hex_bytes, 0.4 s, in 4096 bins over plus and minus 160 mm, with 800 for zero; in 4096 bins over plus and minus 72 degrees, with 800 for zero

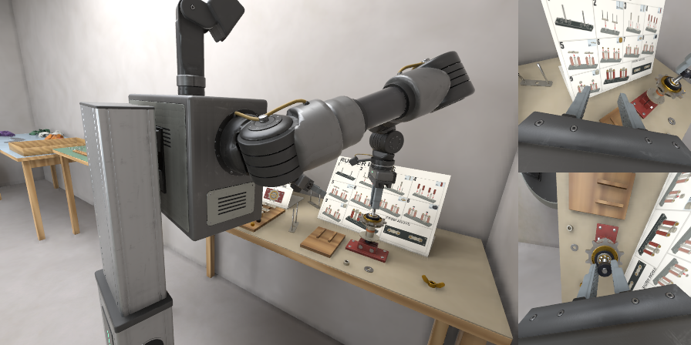R 397 306 780, 0 100 0, 21 0 98, 24. L 253 326 944, 85 49 18, 21 0 -98, 50. Base. Camera 488, 1 27 96, 100 -5 0

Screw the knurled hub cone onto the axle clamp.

7FF7FF8AA800800800E1E8008008008008008008C2800800800
